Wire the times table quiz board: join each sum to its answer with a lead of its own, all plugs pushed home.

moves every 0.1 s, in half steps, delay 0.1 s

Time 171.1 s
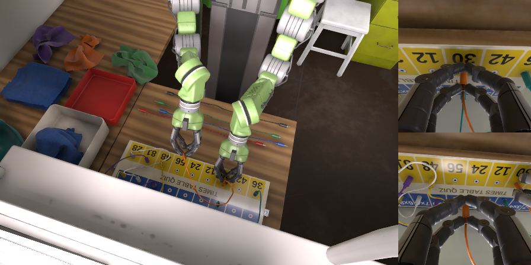C561 R495693344490588454598500480000t518495647i518507647m482511647r482493647e497676440 L531716328484586452595500469000t518506647i518494647m482489647r482507647e577685422

hold
hold
R500500500 Li500506497r500494497
R500500496 L500496500t500502499i500500498m500501498r500500498
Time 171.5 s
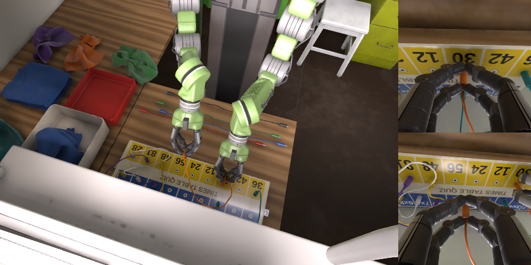C561 R495693344490588454598500480000t518495647i518507647m482511647r482493647e497675440 L531715328484586452595500469000t518506647i518494647m482489647r482507647e577685422

R501498482498504500500 Lt500510500i500491500m500494499r500509500
R504496464498506502500 L500494502t500515500i500486500m500490499r500514500
R506496434496508502500 L502492506m500490500
R507500411494512502500 L505484510m500494500
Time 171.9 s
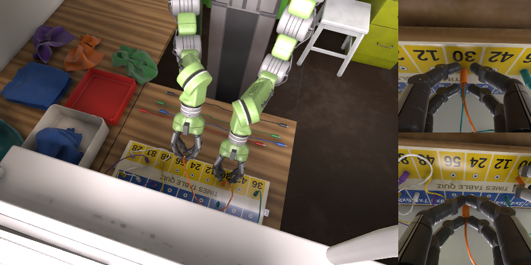C561 R496692338488588454597500477000t518495647i518507647m482511647r482493647e497674436 L530714328484586452595500469017t518517647i518484647m482483646r482516646e577685422

R509512411494512500500 L505468516
R508528427494508500500 L507450524
R503546456494504500500 L510434525
R501556480496502500500 L511426517500502500500
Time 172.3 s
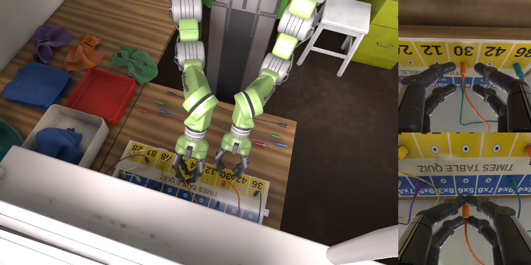C561 R497697321484586452595501470000t518495647i518507647m482511647r482493647e499670423 L532707331484586451595500469025t518521647i518479647m482479646r482521647e577684423

R500552496 L511434485502504500500
R500540500 L509450449504508498500
R500524500 L507466417506510498500
R500512500 L506476405506510498500
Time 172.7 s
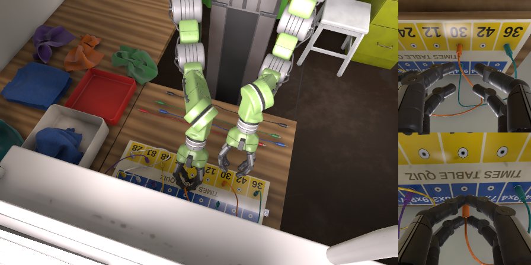C561 R497706319484586451595500469000t518495647i518507647m482511647r482493647e499672424 L534695326483587453594500465026t518521647i518479647m482479646r482521647e575680417

L505484422504508498500
L503488450500506500500
L503492480500504500500
L502494496
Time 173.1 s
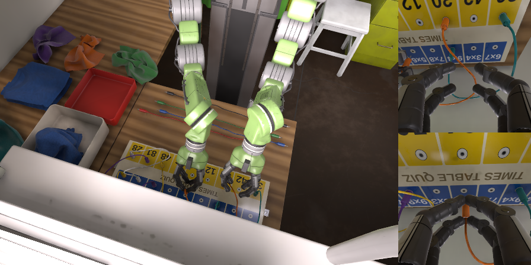C561 R497707319484586451595500469000t518495647i518507647m482511647r482493647e499673424 L535692311481588457592500460026t518521647i518479647m482479646r482521647e572673402

hold
hold
hold
hold
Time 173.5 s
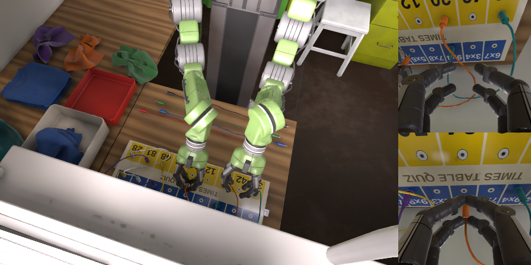C561 R497707319484586451595500469000t518495647i518507647m482511647r482493647e499673424 L535692311481588457592500460026t518521647i518479647m482479646r482521647e572672401

hold
hold
hold
hold
R498504502498500500500
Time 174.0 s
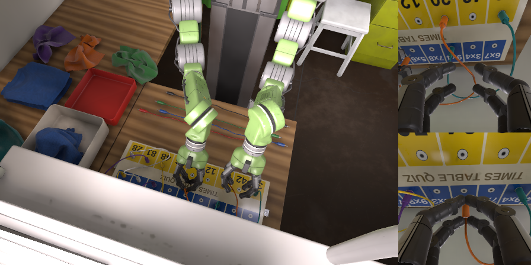C561 R497707319484586451595500469000t518495647i518507647m482511647r482493647e499673424 L535692311481588457592500460026t518521647i518479647m482479646r482521647e572673401

R496510502496500502500
R496518504496500502500
R498520504496500500500
R498520502
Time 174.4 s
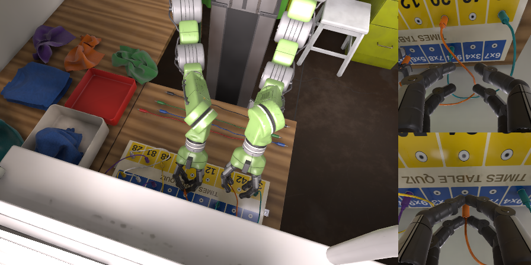C561 R497709319483585450595501469000t518495647i518507647m482511647r482493647e499674425 L535692311481588457592500460026t518521647i518479647m482479646r482521647e572673401

R498516502
R500512502
R500510502
hold
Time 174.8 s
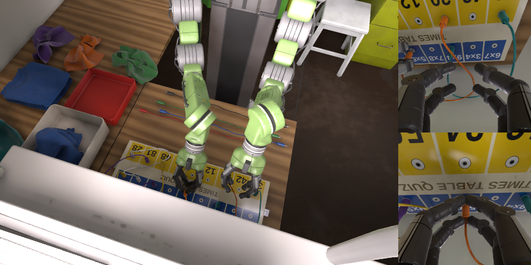C561 R496713319484584449595500469000t518495647i518507647m482511647r482493647e499675427 L535692311481588457592500460026t518521647i518479647m482479646r482521647e572673401

hold
hold
R500508504
R500514504
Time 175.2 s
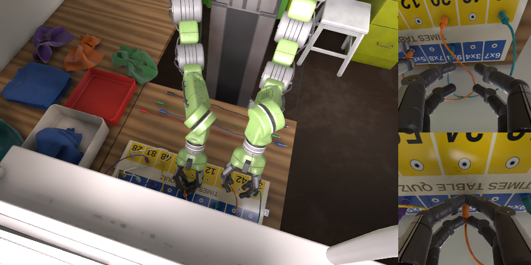C561 R497713319484584448595500469000t518495647i518507647m482511647r482493647e499675427 L535692311481588457592500460026t518521647i518479647m482479646r482521647e572673401

R500524506
R500530506
R500534508
R500540508
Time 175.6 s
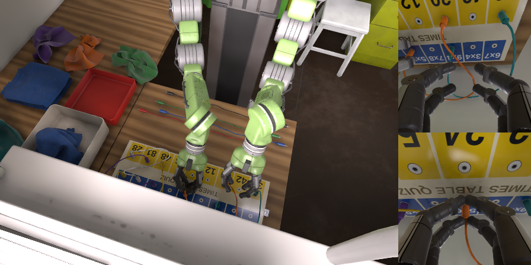C561 R497715319483583447595500469000t518495647i518507647m482511647r482493647e499676428 L535692311481588457592500460026t518521647i518479647m482479646r482521647e572672401

R500536506
R500530508
R500520506
R498508504
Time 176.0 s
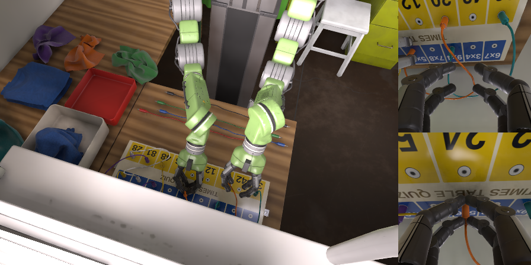C561 R497717319483582446595500469000t518495647i518507647m482510647r482493646e499677428 L535692311481588457592500460026t518521647i518479647m482479646r482521647e572672401

R498498502
R498490502
R500490502
hold
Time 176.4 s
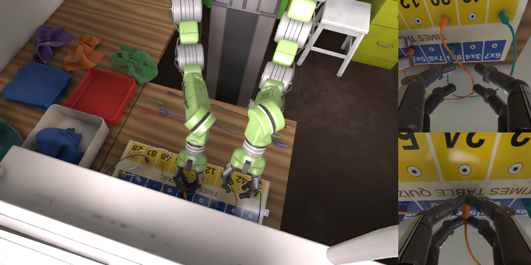C561 R497716319484584448595500469000t518495647i518507647m482511647r482493647e499676427 L535692311481588457592500460026t518521647i518479647m482479646r482521647e572673401

hold
Rt500503499i500495498m500495498r500505498
Rt500495500i500502499m500501499r500498499
Rt500487500i500511500m500509500r500489500
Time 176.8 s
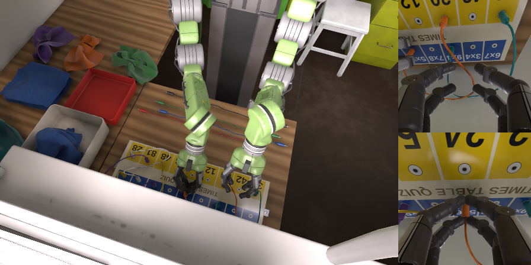C561 R497715319484584449595500469000t518495647i518507647m482510647r482493647e499676427 L535692311481588457592500460026t518521647i518479647m482479646r482521647e572673401

Rt500485500i500513500m500511500r500487500
R498498502m500510500r500489500
Ri500506500m500505500
hold
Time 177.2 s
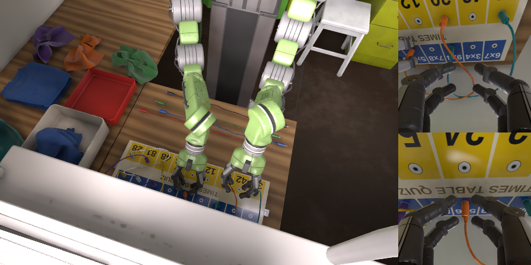C561 R497715319484584449595500469022t518481647i518518647m482519647r482482647e499676427 L535692311481588457592500460026t518521647i518479647m482479646r482521647e572673401

hold
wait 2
R500494504
R502490506
R505476512
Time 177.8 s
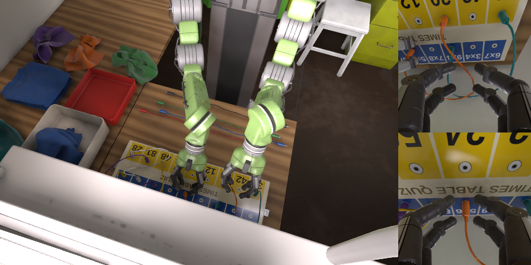C561 R496715319484584449595500469026t518479647i518521647m482521647r482479647e499676427 L535692311481588457592500460026t518521647i518479647m482479646r482521647e572673401

R505462520
R508446528
R510430533
R510434533
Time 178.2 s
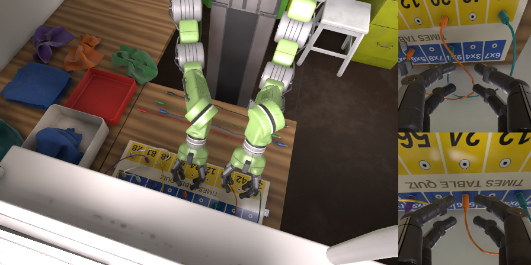C561 R498707322484584448595500470026t518479647i518521647m482521647r482479647e499676429 L535692311481588457592500460026t518521647i518479647m482479646r482521647e572673401

R510448525
R505468516
R502486508
hold
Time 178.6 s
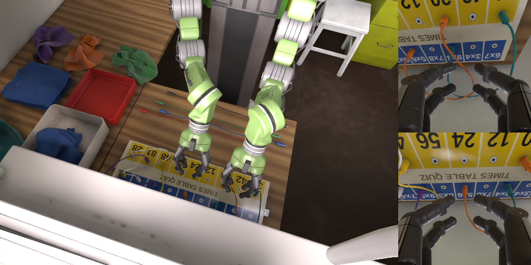C561 R499697328484584448595500470026t518479647i518521647m482521647r482479647e500674430 L535692311481588457592500460026t518521647i518479647m482479646r482521647e572673401

hold
hold
R500494502 L500494502
R500482502e500478500 L500482502e500484500
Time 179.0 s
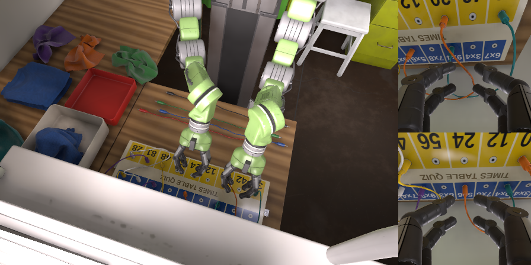C561 R499696328484584449595500469026t518479647i518521647m482521647r482479647e500674430 L535692311481588457592500460026t518521647i518479647m482479646r482521647e572673401

R498464502e500460500 L500466502
R498450502e500448500 L500450502e500448500
R500444504e500444498 L500444504e500442500
R500440502e502442496 L500438504e498442498
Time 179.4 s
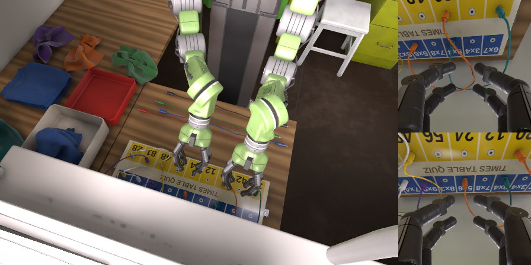C561 R499689328484584449595500469026t518479647i518521647m482521647r482479647e500667430 L535684311481588457592500460026t518521647i518479647m482479646r482521647e572666401

R500442502e502446496 L500442502e498448496
R500450502e500452498 L498450500e498452498
R500464502e500460500 L498464502e500460502
R500482502e500476500 L500480504e500476502
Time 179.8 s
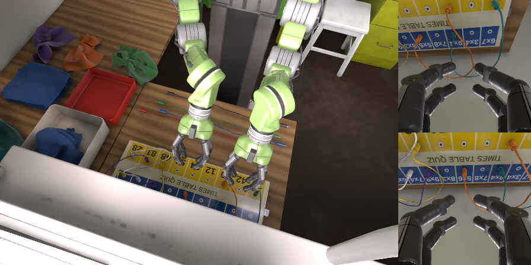C561 R499677328484584449595500469026t518479647i518521647m482521647r482479647e500656430 L535673311481588457592500460026t518521647i518479647m482479646r482521647e572655401

hold
L500498502
hold
hold
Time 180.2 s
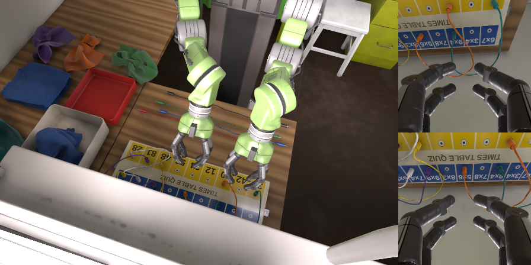C561 R499676328484584449595500469026t518479647i518521647m482521647r482479647e500654430 L535672311481588457592500460026t518521647i518479647m482479646r482521647e572652402

R491502513504498502500 L505502510502504494500
R482508527508494505500 L509510519505510488500
R469516548517488509500 L516520533511516477500
R458524565523484511500 L523530545514524467500
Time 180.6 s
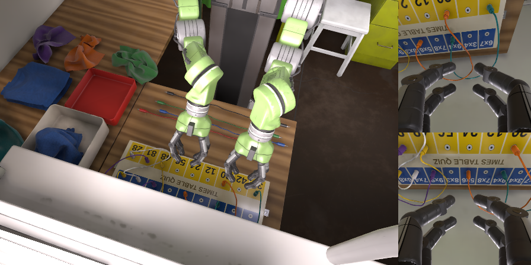C561 R498677330483585451596502471026t518479647i518521647m482521647r482479647e499654431 L536673312483590459590497457026t518521647i518479647m482479646r482521647e572652402

R445532582531480514500 L530538556517530457500
R436538592535476518500 L532544564521536451500
R432542598537474518500 L534548568523538446500
R434542598539476518500 L534548568525538446500
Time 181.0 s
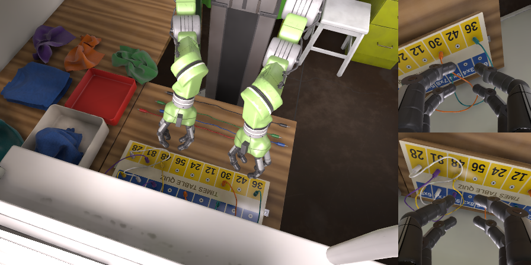C561 R487684346480592466598516487026t518479647i518521647m482521647r482479647e496655439 L542681323502596472576480438026t518521647i518479647m482479646r482521647e571651405

R434538596539476518500 L532548566525538446500
R436534594539474518500 L530548566523536446500
R436528596539474520500 L530548566523538446500
R436520596539474520500 L530544566523538446500
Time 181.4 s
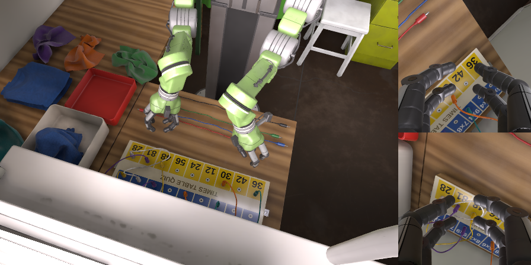C561 R471693368472595488595529514026t518479647i518521647m482521647r482479647e493655448 L550692339536592484542468415026t518521647i518479647m482479646r482521647e569649412

R436514594539474520500 L528540566523538446500
R436514592539476520500 L526538567523536446500
R443518586537478518500 L526536565523536448500
R449524577533480516500 L526536563523536448500
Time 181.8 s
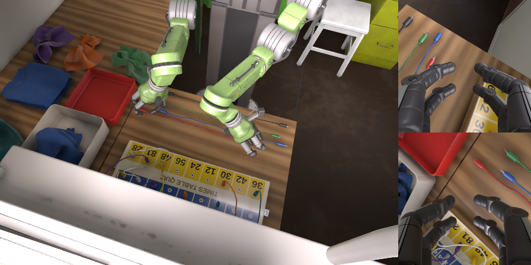C561 R458696388460592507586534539026t518479647i518521647m482521647r482479647e492654457 L557700352564576484506474404026t518521647i518479647m482479646r482521647e568649419

R460528561525484512500 L524542561521534453500
R471528546519488509500 L522546557519530457500
R484522527510492505500 L519546547516524465500
R491516517506496504500 L516542537512518473500
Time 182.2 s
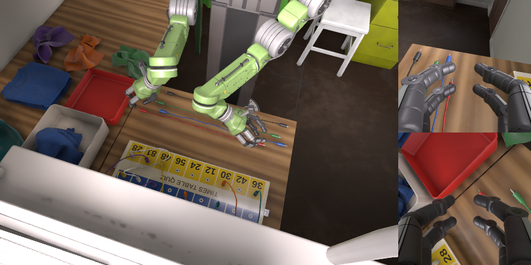C561 R450702399453586517578533553026t518479647i518521647m482521647r482479647e493654464 L562708364581554476477492403026t518521647i518479647m482479646r482521647e568651425

R498508508 L512534525507512484500
R500502502 L507524516504506492500
L502512508
hold
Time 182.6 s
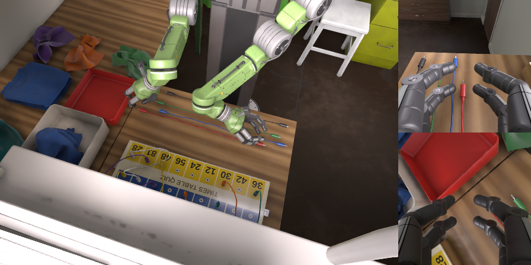C561 R449703400452586518577532554026t518479647i518521647m482521647r482479647e493655465 L563714368584546472469499405026t518521647i518479647m482479646r482521647e568654427

hold
hold
L502510502t500495500i500505500m500504500r500495500
L502522502
L502534502m500504500
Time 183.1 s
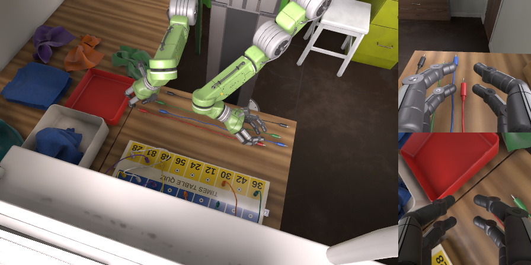C561 R449703400452586518577533554026t518479647i518521647m482521647r482479647e493655465 L564716368584547473469500405021t518518647i518481647m482481646r482519647e568655427

L502542502502502502500t500496499i500505498m500504499r500495499
L502540502t500491497i500513495m500512496r500488496
L502534502t500499500i500500501m500501500r500499500
L500522500t500503501i500496501r500503501
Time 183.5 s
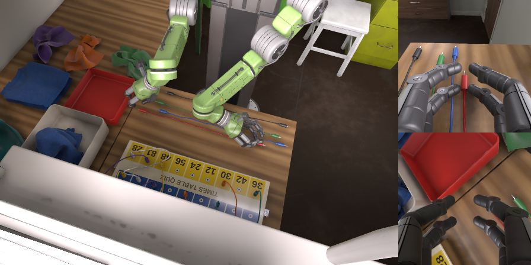C561 R449703400452586518577533554026t518479647i518521647m482521647r482479647e493655465 L564724368584547473469500405004t518511645i518491644m482489644r482510645e566658426

L500512502i500494502
L500504502
hold
Lm500498501r500502501
